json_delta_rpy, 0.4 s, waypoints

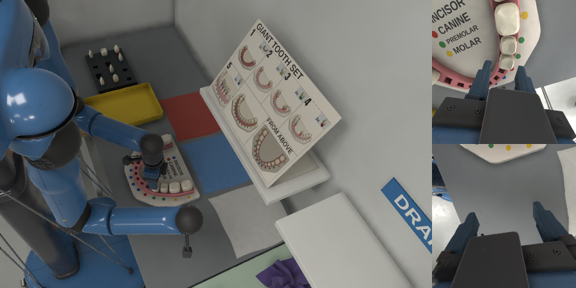R 340 -264 139, 2 36 -93, 100 -5 0, 94. L 319 -58 92, 1 0 -100, -52 -85 0, 42. Base. Camera 163 -695 1252, 30 50 -81, 92 -38 10

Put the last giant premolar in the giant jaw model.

{"right": {"position": {"x": 0.0, "y": 0.1, "z": 0.0}}, "left": {"position": {"x": 29.9, "y": 141.7, "z": 12.4}, "rotation": {"roll": 0.1, "pitch": 0.2, "yaw": 22.3}}, "base": {"forward": 0.0, "left": 0.1, "turn_left": 0.0}}
